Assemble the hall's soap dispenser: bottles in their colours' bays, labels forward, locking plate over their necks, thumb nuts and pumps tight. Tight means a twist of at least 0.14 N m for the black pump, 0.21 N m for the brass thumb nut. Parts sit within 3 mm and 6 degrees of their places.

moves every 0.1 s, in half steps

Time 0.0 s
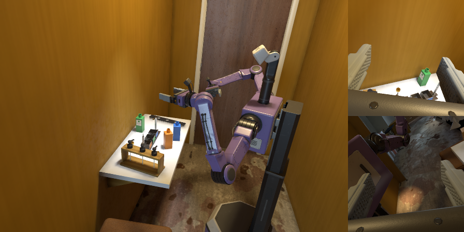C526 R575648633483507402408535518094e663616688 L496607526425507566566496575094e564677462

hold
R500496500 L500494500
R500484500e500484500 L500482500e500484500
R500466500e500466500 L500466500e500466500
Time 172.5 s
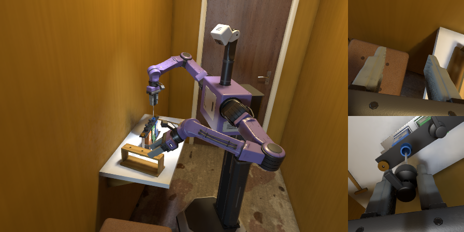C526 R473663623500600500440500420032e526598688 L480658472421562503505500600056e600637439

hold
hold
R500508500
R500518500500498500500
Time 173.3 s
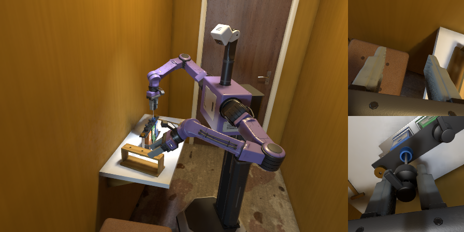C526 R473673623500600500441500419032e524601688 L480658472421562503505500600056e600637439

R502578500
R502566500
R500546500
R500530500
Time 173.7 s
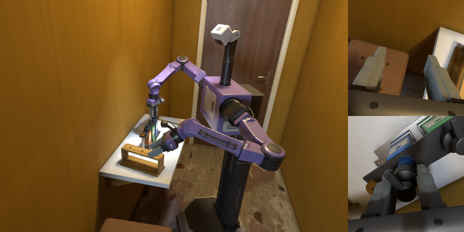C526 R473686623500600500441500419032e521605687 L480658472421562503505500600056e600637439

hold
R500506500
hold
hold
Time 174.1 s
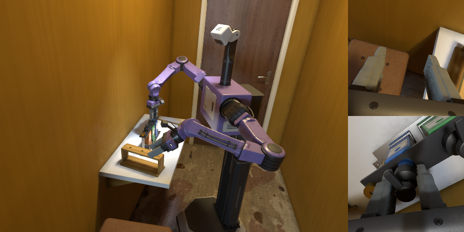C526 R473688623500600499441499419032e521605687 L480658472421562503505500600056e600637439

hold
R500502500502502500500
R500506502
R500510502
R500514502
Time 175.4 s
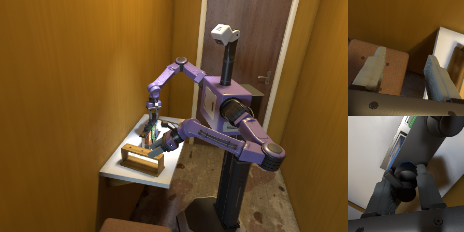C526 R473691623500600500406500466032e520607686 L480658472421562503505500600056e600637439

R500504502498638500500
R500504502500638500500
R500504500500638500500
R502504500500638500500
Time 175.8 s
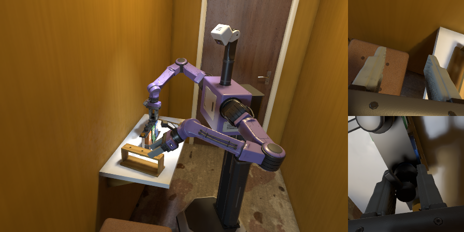C526 R473691623500600500413500549032e520609687 L480658472421562503505500600056e600637439

R502504500500638500500
R500504502500638500500
R500504502500638500500
R500504502500638500500
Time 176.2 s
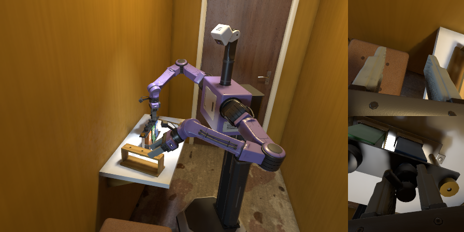C526 R473691623500600500482500598032e520611688 L480658472421562503505500600056e600637439

R500504500500638500500
R500504500500638500500
R500504500502638500500
R500504500500640500500
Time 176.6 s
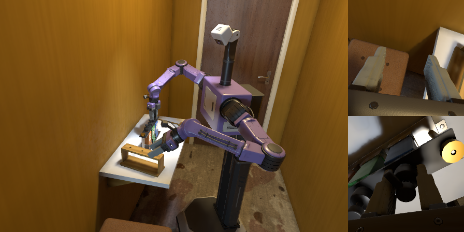C526 R473691623500600500563500577032e520612688 L480658472421562503505500600056e600637439

R500504502500640500500
R500504502500638498500
R500504500500638498500
R500504500500638498500
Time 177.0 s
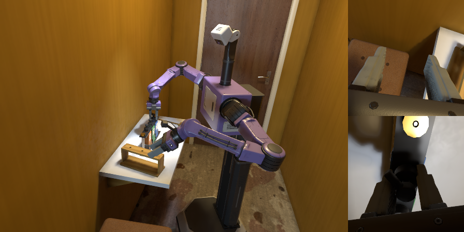C526 R473692623500600500600500501032e521614689 L480658472421562503505500600056e600637439

R500504500500638500500
R500504502500630498500
R500504502500590498500
hold
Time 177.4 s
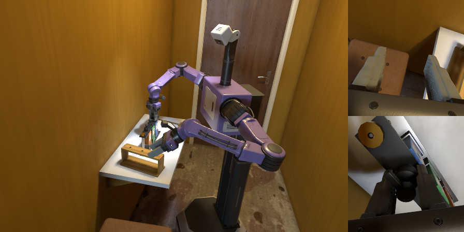C526 R473692623500600500577500436032e521616689 L480658472421562503505500600056e600637439

hold
hold
hold
R500500500500500500500
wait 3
R500500500500500500540
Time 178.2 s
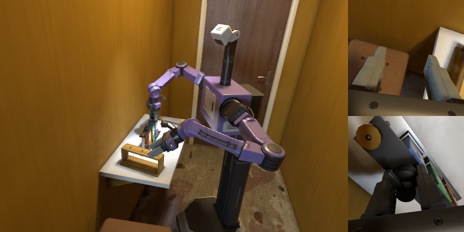C526 R473692623500600500576500435032e521616689 L480658472421562503505500600056e600637439

R500500500500500500540
R500500500500500500524
hold
R500500502500484500500
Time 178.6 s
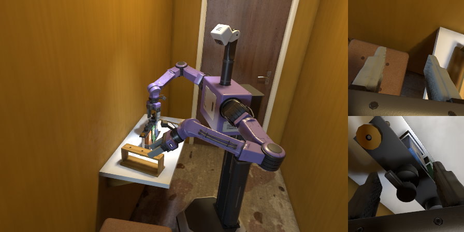C526 R473692623500600500576500435074e521616689 L480658472421562503505500600056e600637439

R500502502502440498500
R502504502502398498500
R502504500502372500500
R500500500500366500500
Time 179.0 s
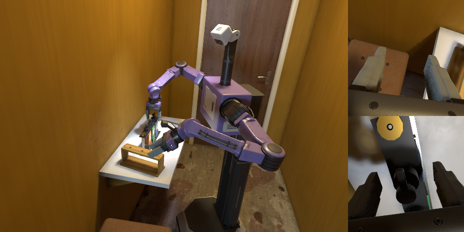C526 R473692623500600501598500482074e520614689 L480658472421562503505500600056e600637439

R500500500500364500500
R500500500500364500500
R500500500500364500500
R500500500498366500500
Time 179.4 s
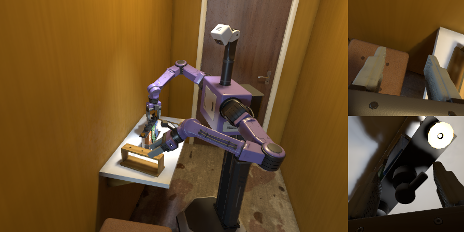C526 R473692623500600501577499563074e520612688 L480658472421562503505500600056e600637439

R500500500498366500500
R500500500500366500500
R500500500500364500500
R500500500500364500500
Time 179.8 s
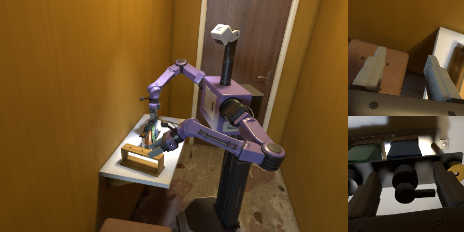C526 R473692623500600500503500600074e520610687 L480658472421562503505500600056e600637439

R500500500500364500500
R500500500500366500500
R500498500500366500500
R500500500498366500500
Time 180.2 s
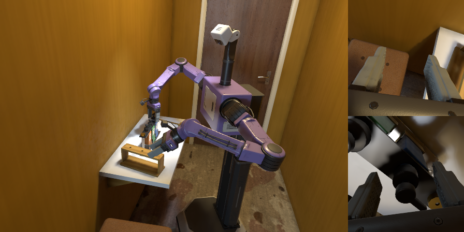C526 R473692623500600500426500567074e520608687 L480658472421562503505500600056e600637439

R500500500498364500500
R500500500500382500500e500498500
R500498500500426500500
R500500500500470500460
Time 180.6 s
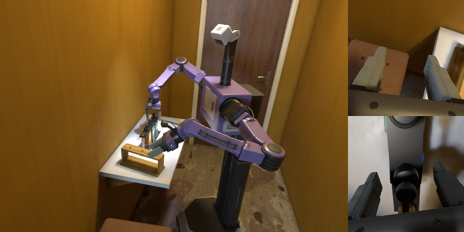C526 R473692623500600500400500501074e520607687 L480658472421562503505500600056e600637439

R500500500500494500460
R500500500500500500460
R500500500500500500466
hold
hold
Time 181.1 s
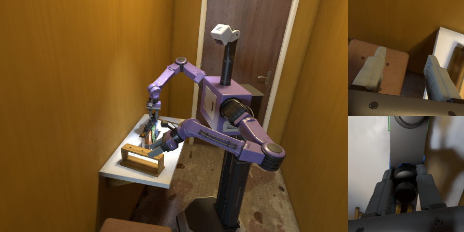C526 R473692623500600500400500498032e520607687 L480658472421562503505500600056e600637439

R500500500500518500500
R500500500500564500500
R500500500500606500500
R500500502500630500500
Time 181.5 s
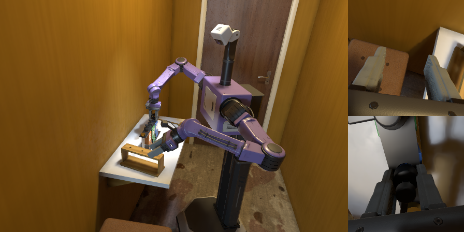C526 R473692623500600500405500531032e520608687 L480658472421562503505500600056e600637439

R500500502500636500500
R500500500500636500500
R500500500502636500500
R500500500502638500500
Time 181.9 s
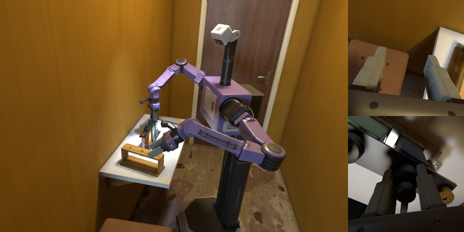C526 R473692623500600499461500592032e520610688 L480658472421562503505500600056e600637439

R500500502502638500500
R500500502502638500500
R500500502502636500500
R500500502502636500500
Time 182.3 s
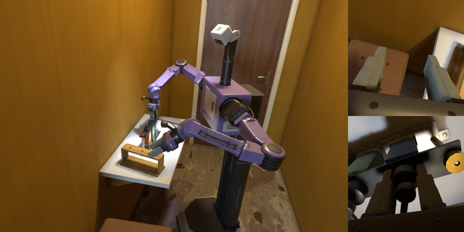C526 R473692623500600500546500589032e520611688 L480658472421562503505500600056e600637439

R500500502502638500500
R500500502502638500500
R500500502502638500500
R500500502500636500500
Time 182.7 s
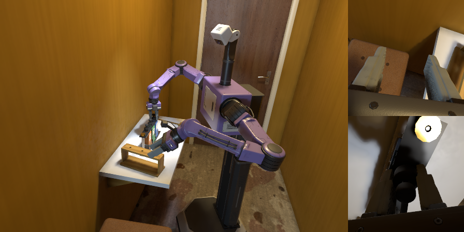C526 R473693623500600500598500522032e520613688 L480658472421562503505500600056e600637439

R500500500500636500500
R502500500502636500500
R502500500502620500500
R500500502500576500500
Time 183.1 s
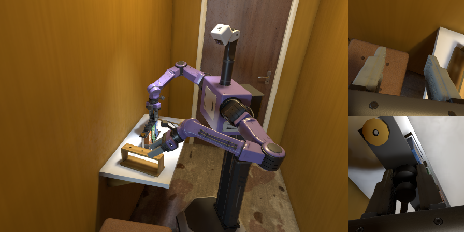C526 R473693623500600500581500442032e520615689 L480658472421562503505500600056e600637439

R500500502500532500500
hold
hold
hold
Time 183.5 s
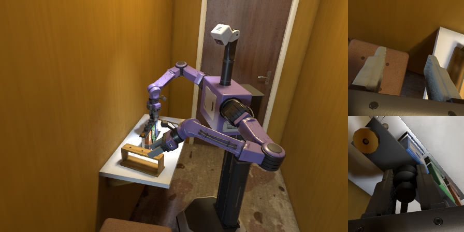C526 R473693623500600500572500431032e521615689 L480658472421562503505500600056e600637439

R500500500502500500540
R500500500500500500540
R500500500500500500522
hold
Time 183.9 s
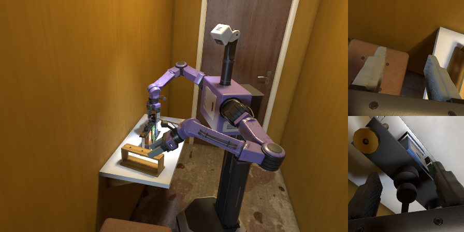C526 R473693623500600500572500431074e521615689 L480658472421562503505500600056e600637439

R500500500500482500500
R500498500500436500500
R500496500500392500500
R500496500502368500500
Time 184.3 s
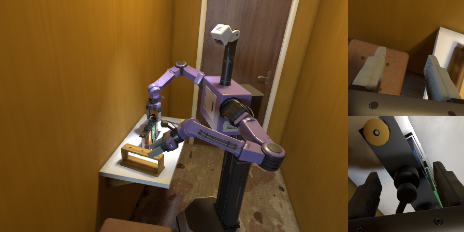C526 R473692623500600500591500459074e520614689 L480658472421562503505500600056e600637439

R500498500502362500500e497494497
R500500500500360500500
R500500500500360500500
R500500500500360500500
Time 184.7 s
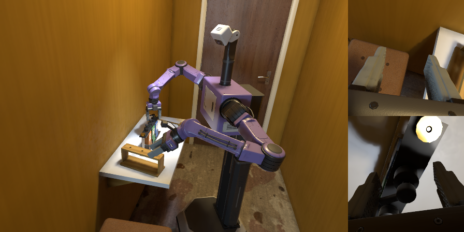C526 R473692623500600501590500544074e520613688 L480658472421562503505500600056e600637439

R500500500500360500500
R500500500500360500500
R500500500500360500500
R500500500500360500500
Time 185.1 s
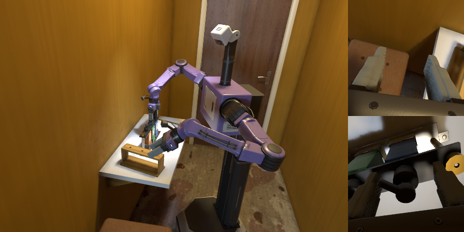C526 R473692623500600500522500598074e520611688 L480658472421562503505500600056e600637439

R500500500500360500500
R500500500500360500500
R500500500498360500500
R500500500500360500500
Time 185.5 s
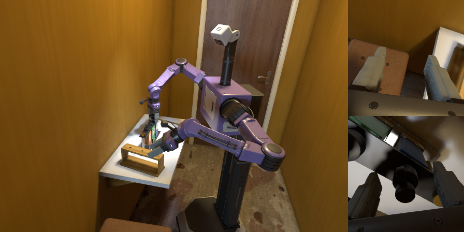C526 R473692623499600500438500578074e520609687 L480658472421562503505500600056e600637439

R500498500500360500500
R500498500500360500500
R500500500500360500500
R500500500500360500500
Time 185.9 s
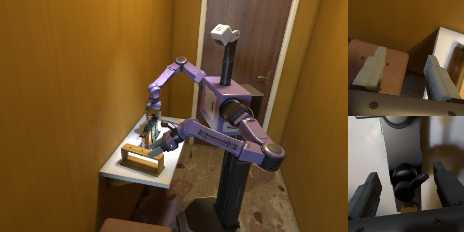C526 R473692623499600500400499501074e520606686 L480658472421562503505500600056e600637439

R500500500500360500500e497494497
R500500500500360500500
R500500500500360500500
R500500500500360500500
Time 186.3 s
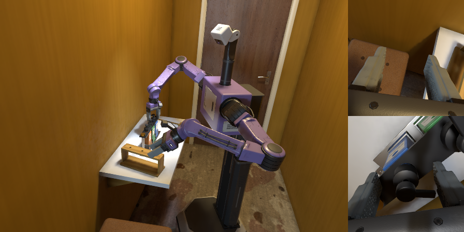C526 R473692623500600499437500422074e519605685 L480658472421562503505500600056e600637439

R500500500500360500500
R502500500500362500500
R500500500500380500500
R500498500500424500500
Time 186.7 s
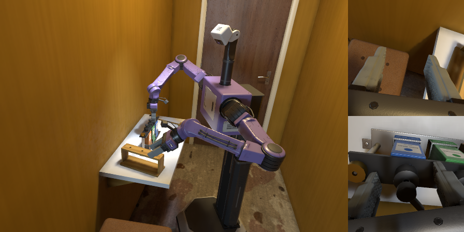C526 R473692623500600499517499402074e519602684 L480658472421562503505500600056e600637439

R500500502502468500460
R500500502502492500460
R500500500500500500460
R500500500500500500466
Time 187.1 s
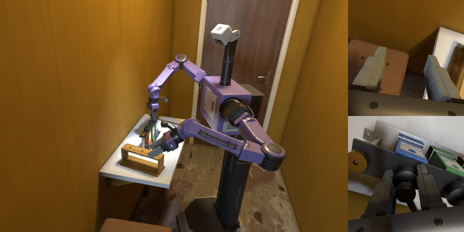C526 R473692623501600500532500405032e519602684 L480658472421562503505500600056e600637439

hold
hold
R500500500500518500500
R500500500500562500500
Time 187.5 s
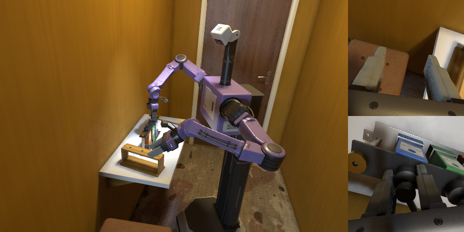C526 R473692623500600500525500403032e519602684 L480658472421562503505500600056e600637439

R500500500500602500500
R500500500500624500500
R500500500500630500500
R500500500500632500500
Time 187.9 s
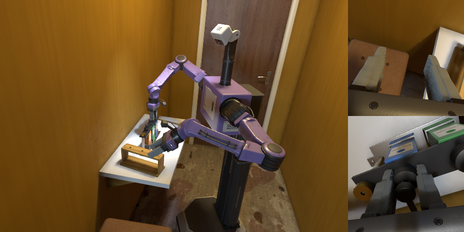C526 R473692623501600500450500413032e519603685 L480658472421562503505500600056e600637439

R500500500500632500500
R500500500500630500500e504518509
R500500500500630502500
R500500500500632502500
